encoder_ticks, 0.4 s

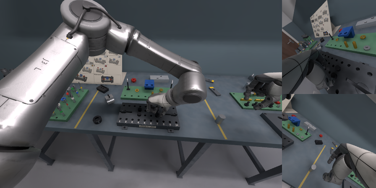R joints 30 119 -20 123 -82 54 -144, 460 -382 185, 0 0 -100, 100 0 0, 20, tips 14 25 134, 17 75 135, 7 47 80, -11 43 71. L joints 114 20 -97 96 -85 98 -26, 483 -41 61, 2 0 -100, -50 -87 -1, 15, tips 15 -28 134, 16 -73 135, 7 -46 78, -11 -43 71. Torso joints 616. Base. Head 5 40. Camera 139 4 464, 76 7 -65, 9 -100 0
2389,3398,1823,3445,1116,2657,409,20,14,25,134,17,75,135,7,47,80,-11,43,71,3342,2272,943,3140,1077,3162,1748,15,15,-28,134,16,-73,135,7,-46,78,-11,-43,71,616,0,0,2048,2104,2504

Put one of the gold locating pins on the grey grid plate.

2442,3196,1909,3451,986,2884,503,12,15,30,134,17,71,135,6,47,80,-11,43,71,3353,2402,942,3268,1057,3155,1724,15,15,-28,134,16,-72,135,7,-46,79,-11,-43,71,616,0,0,2048,2104,2504
